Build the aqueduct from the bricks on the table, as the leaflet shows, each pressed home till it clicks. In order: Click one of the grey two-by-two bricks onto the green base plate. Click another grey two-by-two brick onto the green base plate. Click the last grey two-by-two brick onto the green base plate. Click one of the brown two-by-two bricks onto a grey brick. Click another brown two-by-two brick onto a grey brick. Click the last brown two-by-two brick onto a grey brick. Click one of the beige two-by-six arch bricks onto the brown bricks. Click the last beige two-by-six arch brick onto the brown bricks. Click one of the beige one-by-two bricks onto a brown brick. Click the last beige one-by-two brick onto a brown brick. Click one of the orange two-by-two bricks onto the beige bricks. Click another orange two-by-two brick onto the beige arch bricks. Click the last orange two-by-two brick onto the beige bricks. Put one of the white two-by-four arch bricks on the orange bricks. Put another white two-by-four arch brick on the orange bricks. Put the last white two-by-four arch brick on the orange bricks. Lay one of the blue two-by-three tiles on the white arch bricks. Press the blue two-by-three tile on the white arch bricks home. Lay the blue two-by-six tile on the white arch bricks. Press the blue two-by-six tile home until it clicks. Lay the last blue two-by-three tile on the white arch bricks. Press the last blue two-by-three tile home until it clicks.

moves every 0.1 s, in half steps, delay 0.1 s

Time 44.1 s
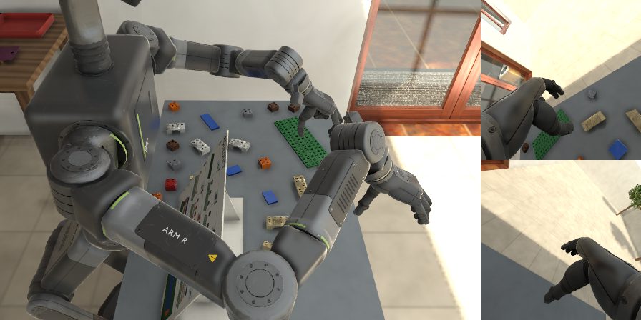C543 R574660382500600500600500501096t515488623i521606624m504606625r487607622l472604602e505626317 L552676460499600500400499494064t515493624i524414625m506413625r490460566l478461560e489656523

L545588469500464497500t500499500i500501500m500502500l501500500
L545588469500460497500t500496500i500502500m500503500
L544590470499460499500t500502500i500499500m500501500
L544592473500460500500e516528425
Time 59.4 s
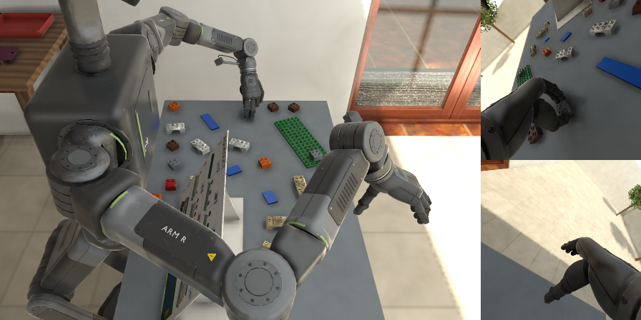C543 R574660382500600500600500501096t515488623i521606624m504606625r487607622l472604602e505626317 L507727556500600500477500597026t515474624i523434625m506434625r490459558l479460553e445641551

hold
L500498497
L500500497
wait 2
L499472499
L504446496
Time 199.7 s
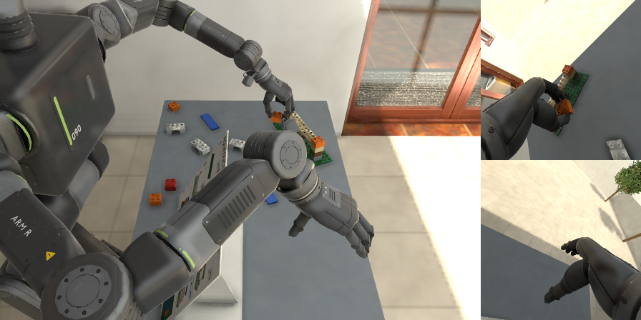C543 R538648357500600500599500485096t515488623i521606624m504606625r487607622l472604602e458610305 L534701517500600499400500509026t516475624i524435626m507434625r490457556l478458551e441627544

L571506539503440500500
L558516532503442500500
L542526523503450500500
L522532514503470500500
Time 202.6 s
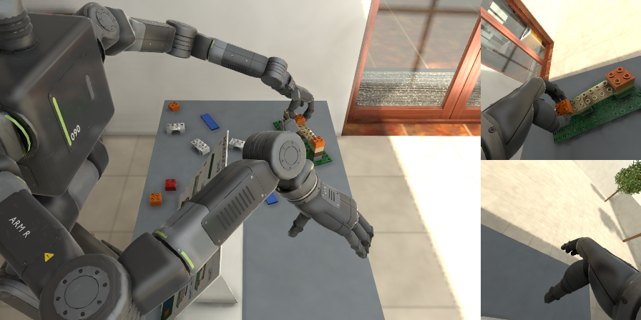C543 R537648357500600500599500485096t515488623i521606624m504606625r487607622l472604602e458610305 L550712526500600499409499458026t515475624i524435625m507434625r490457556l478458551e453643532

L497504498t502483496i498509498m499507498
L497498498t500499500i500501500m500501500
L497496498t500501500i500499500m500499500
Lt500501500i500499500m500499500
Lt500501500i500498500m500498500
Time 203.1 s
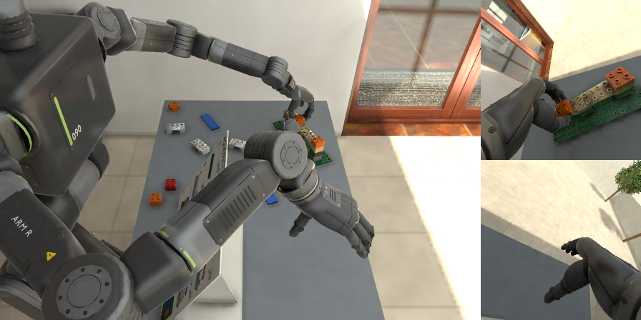C543 R538649358500600500599500485096t515488623i521606624m504606625r487607622l472604602e458610305 L550712526499600499409499459029t515478624i524434626m507433625r490457556l478458551e453642532

Lt500502500i500497500m500497500
Lt500507500i500489500m500491500r500501502l501502503
Lt500511500i500486499m500487500r500502506l500501503
Lt500512500i500486499m500486500r500501505l500501503
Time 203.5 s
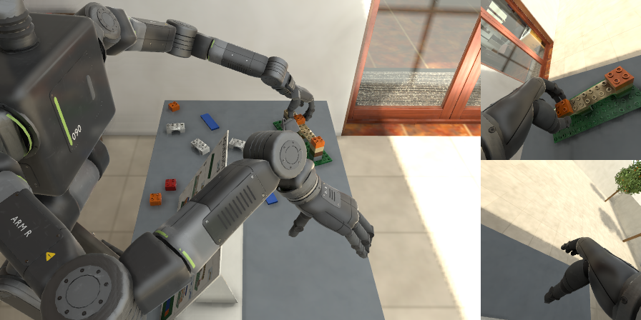C543 R538648357500600500599500485096t515488623i521606624m504606625r487607622l472604602e458610304 L550712526499600499409499458046t515484624i524423626m507424625r490459559l478459553e453642532

L499494502l501503504
L497470500500502500500i499496500m499496500r500500502l501502504
L493444500500506500500t500501500r500500502
L461442496501518498500r500500502
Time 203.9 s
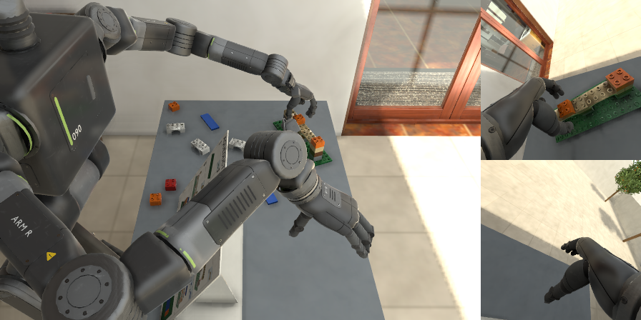C543 R538648357500600500599500485096t515488623i521606624m504606625r487607622l472604602e458610304 L550708526499600499409499459062t515492624i524415625m506415625r490459563l479461557e453641533

L421456490500532500500r500500502l500500502
L395476478500540500500
L393490464498540499500
L393500453497542500500r500501501
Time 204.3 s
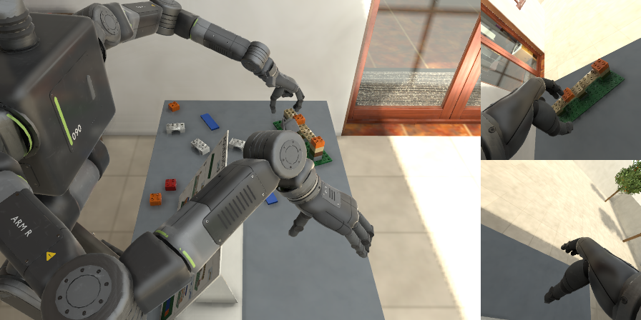C543 R537648358500600500599500485096t515488623i521606624m504606625r487607622l472604602e458610304 L531701522500600500401500484062t515492624i523415625m506415625r490459565l478461559e438625546

L395506447499542502500
L399510445499542502500
L400512443499542502500
L402512441499540502500
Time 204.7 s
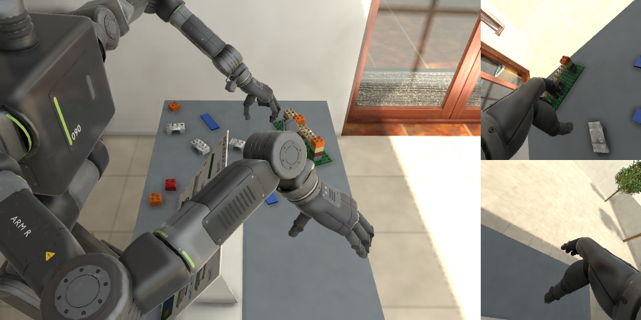C543 R538648357500600500599500485096t515488623i521606624m504606625r487607622l472604602e458610305 L513702513500600500401500511062t515492624i523415625m506415625r490460566l478461559e432614550

L402514437499540502500
L404514435499542502500
L405516434499542502500
L409516435500540500500
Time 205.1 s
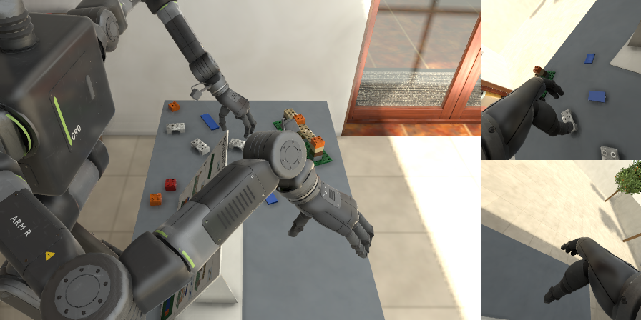C543 R537648357500600500599500485096t515488623i521606624m504606625r487607622l472604602e458610305 L493705499500600500408499540062t515492624i523415625m506415625r490460566l478461559e429606550

L409516432500540500500
L410516430499542502500
L413516430499542502500
L413516430500540500500
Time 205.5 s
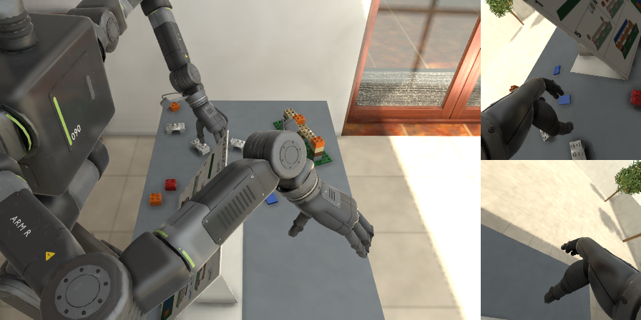C543 R537648357500600500599500485096t515488623i521606624m504606625r487607622l472604602e458610305 L475709485500600500425499566062t515492624i523415625m506415625r490460566l478461559e429606551

L415514429498540499500
L415516426500540500500
L418516426500540500500
L418516426499540502500
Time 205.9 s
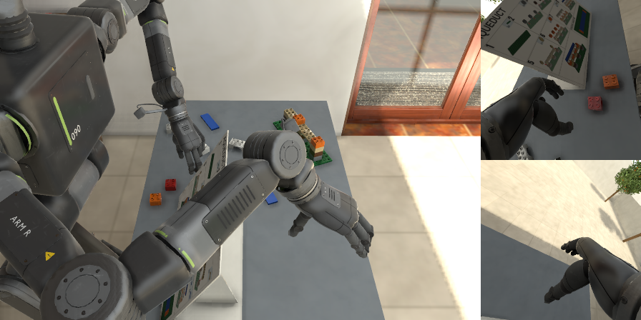C543 R537648357500600500599500485096t515488623i521606624m504606625r487607622l472604602e458610305 L455713468500600500450500587062t515492624i523415625m506415625r490460566l478461559e429618550

L419516424499542502500
L427516427500542500500e512572479
L434518435500540500500e518568476
L455522453500532500500
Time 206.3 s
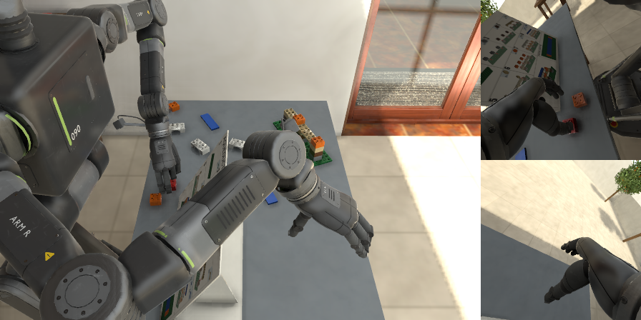C543 R537648357500600500599500485096t515488623i521606624m504606625r487607622l472604602e458610305 L440717453500600500478500598062t515492624i523415625m506415625r490460566l478461559e431633546

L473526473500524500500
L489518487
L498504496499504502500
hold
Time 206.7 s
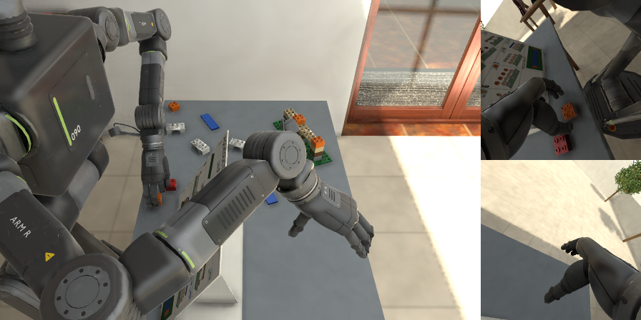C543 R537648357500600500599500485096t515488623i521606624m504606625r487607622l472604602e458610305 L436721449500600500489500599062t515492624i523415625m506415625r490460566l478461559e432639543

L500498500500500500500
hold
hold
L499514504t500497500i500503500m500502500
L500526507t500492500i500508500m500508500
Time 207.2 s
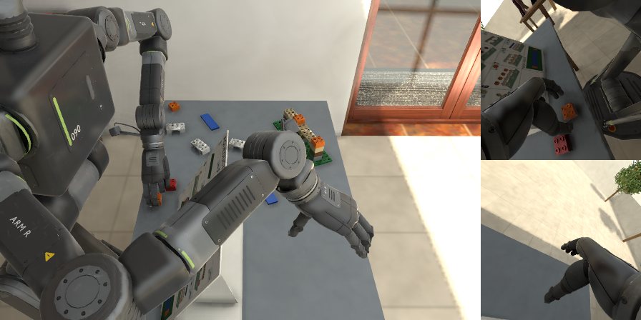C543 R537648357500600500599500485096t515488623i521606624m504606625r487607622l472604602e458610305 L436721449500600500489500599062t515492624i523415625m506415625r490460566l478461559e432639543

L499530504t500498500i500501500m500501500
L500526500t501491499i500504500m500504499r500500499l501499499
L498514499t500499500m500502500r500500501l501500500
L498504499500502500500t500496500i500505500m500505500r500500501
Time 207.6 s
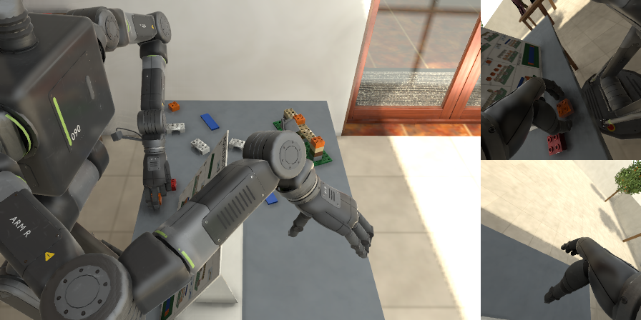C543 R537648357500600500599500485096t515488623i521606624m504606625r487607622l472604602e458610305 L436727450500600500489500599052t515486624i523419625m506419625r490460565l478461559e432641542

Lt500497500i500505500m500504500l500500501
Lt500497500i500501500m500501500
Lt501486498i500507499m500506499r500500498l500499499
Lt500499500i500502500m500502500r500500499l501500500
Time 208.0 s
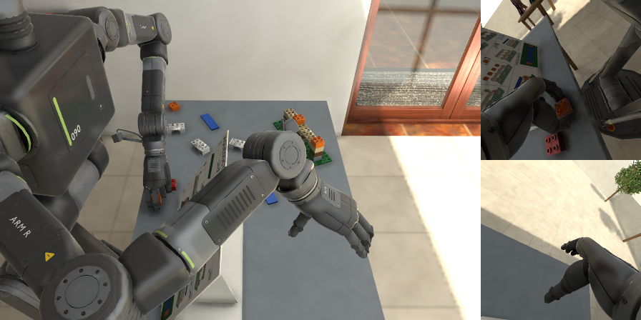C543 R537648357500600500599500485096t515488623i521606624m504606625r487607622l472604602e458610305 L436728450500600500490500599043t515482624i523425625m506424625r490460566l479461560e432641542

Lt500496500i500507500m500507500r500500501l501500500
L501496498t499495501i500510501m500510501r500500501l500500501
Lt500491500i500510500m500511500
Lt500494499i500501499m500501499r500500499l500500499
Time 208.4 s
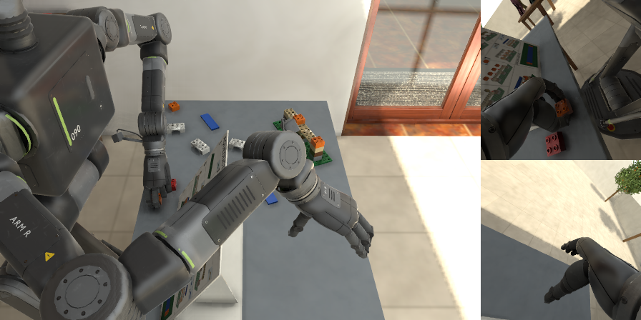C543 R537648357500600500599500485096t515488623i521606624m504606625r487607622l472604602e458610305 L437727450500600500490500599028t515476625i524433626m506432626r490460566l479461560e432641542

Lt502481494i499504497m500504496r500500497l500500497
Lt503470489i498510496m500510494
Lt503473490i498514496m500513495r500500497l501500497
Lt502473490i498517495m499516494r500500497
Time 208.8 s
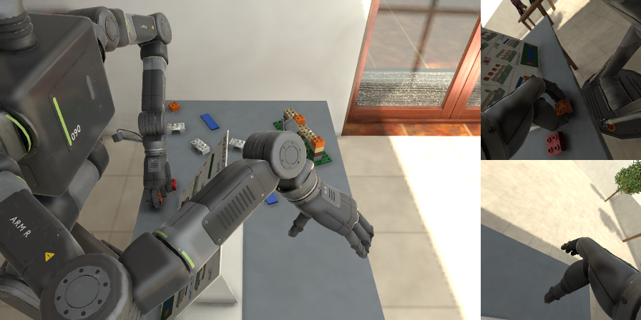C543 R537648357500600500599500485096t515488623i521606624m504606625r487607622l472604602e458610305 L437727450500600500490500599026t516472624i524431625m506431625r490460564l478461557e432641542

Ll501499498
Lr500500497l500499498
Lm500515495l500500498
L498500499r500499497l500500498
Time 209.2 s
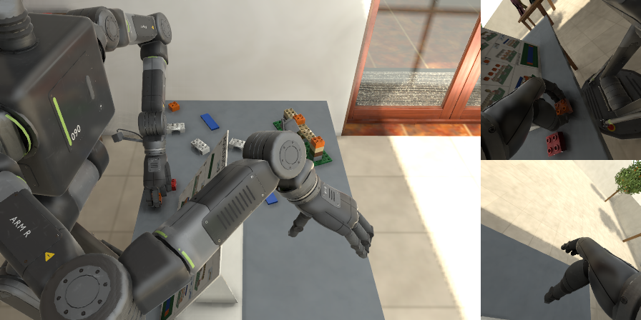C543 R537648357500600500599500485096t515488623i521606624m504606625r487607622l472604602e458610305 L436727450500600500490500599026t516473624i523432625m506432625r490460560l479460554e432641542

hold
L500500500r500499498l500499498
L500500500
hold
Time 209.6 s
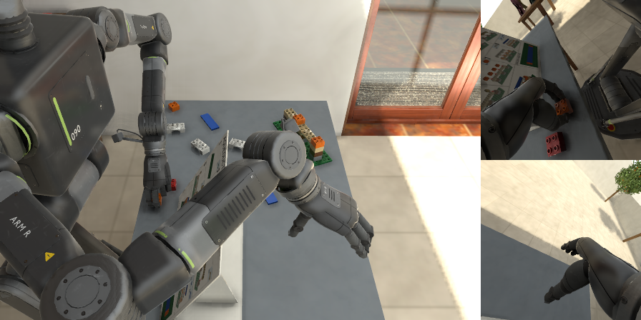C543 R537648357500600500599500485096t515488623i521606624m504606625r487607622l472604602e458610305 L436728450500600500490500599026t516473624i523432625m507432625r490459557l478459552e432641542

Lr500499499l500499499
hold
hold
Lr499499499
hold
L500500500
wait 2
L500472500
L503446507
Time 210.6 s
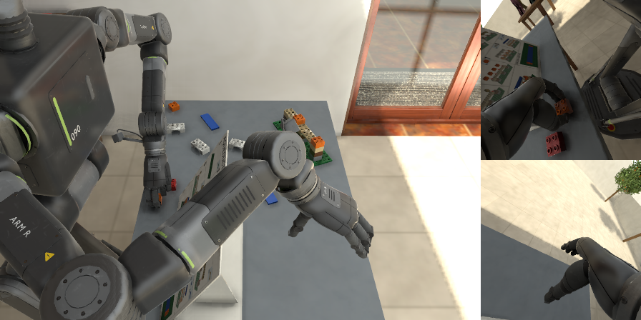C543 R537648357500600500599500485096t515488623i521606624m504606625r487607622l472604602e458610305 L436728450500600500490500599026t515473624i523432625m507432625r490457556l478458551e432641542

L519436531
L537446559
L549456569
L553464570
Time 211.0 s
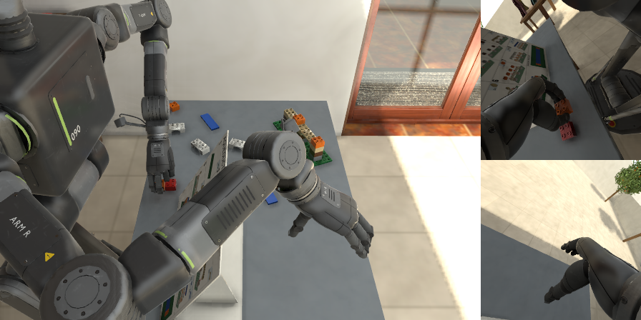C543 R537648357500600500599500485096t515488623i521606624m504606625r487607622l472604602e458610305 L440716456500600500490500599026t515473624i523432625m507432625r490457556l478458551e433628547

L552472565
L554474559
L553476556
L561474559
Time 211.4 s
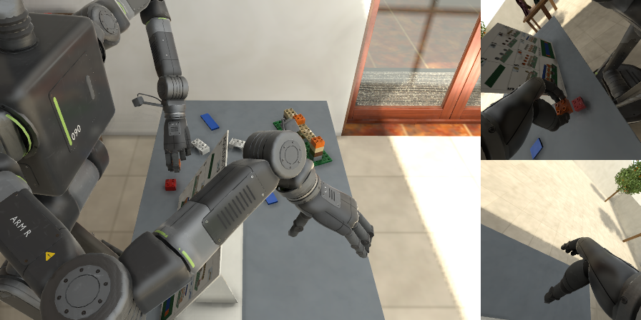C543 R537648357500600500599500485096t515488623i521606624m504606625r487607622l472604602e458610305 L452710471500600500490500599026t515473624i523432625m507432625r490457556l478458551e430612550

L571472566500498500500
L579472564500488500500
L583474562500476500500
L586476559500460500500
